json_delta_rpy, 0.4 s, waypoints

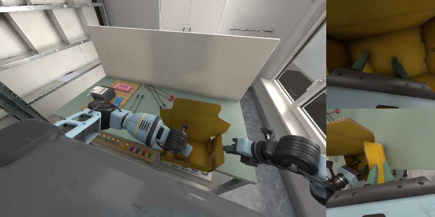R 389 -161 975, 30 43 -85, 7 -90 -43, 16. L 387 21 868, 35 -13 -93, -35 -94 -1, 65. Base. Camera 113 27 1426, 66 23 -71, 33 -94 0

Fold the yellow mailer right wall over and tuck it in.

{"right": {"position": {"x": 14.8, "y": 40.2, "z": -6.8}, "rotation": {"roll": -9.1, "pitch": -3.8, "yaw": -1.5}, "grip": 0.55}, "left": {"position": {"x": -0.5, "y": 1.0, "z": -9.9}, "rotation": {"roll": 1.0, "pitch": 0.3, "yaw": 0.1}}, "base": {"forward": 0.1, "left": 0.0, "turn_left": 0.0}}
